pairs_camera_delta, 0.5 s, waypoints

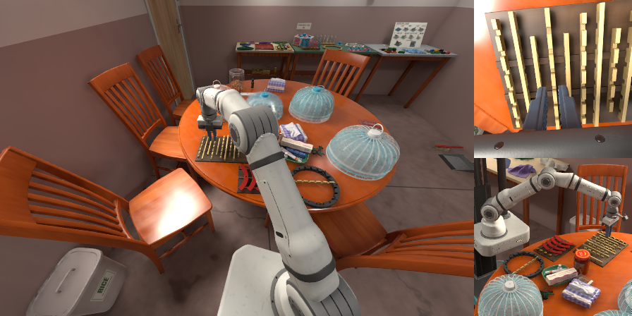R -124 -101 811, 0 69 73, 100 4 -4, 13. Camera 597, 0 -68 -73

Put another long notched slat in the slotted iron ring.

position x=+1 y=+31 z=+33 rotation rx=+0.0 ry=+0.0 rz=+0.1
